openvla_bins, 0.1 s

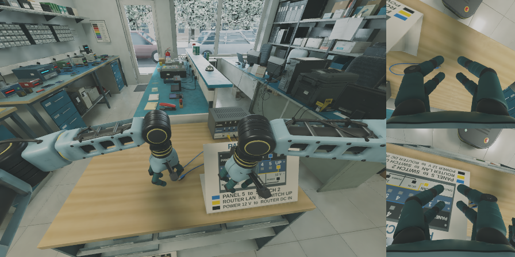R 137 173 427, 4 72 69, -94 26 -21, 23, tips 19 -19 131, 19 20 131, -19 19 131, -19 -19 131. L -90 168 464, -1 78 63, -87 31 -39, 23, tips 18 20 131, 19 -20 131, -19 -19 131, -19 19 131. Base. Camera 1469, 0 -80 -60

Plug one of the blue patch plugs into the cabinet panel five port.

118 130 129 128 118 118 52 128 128 128 128 128 128 128 128 128 128 128 128 117 125 137 128 116 119 53 128 128 128 128 128 128 128 128 128 128 128 128 128 128 128
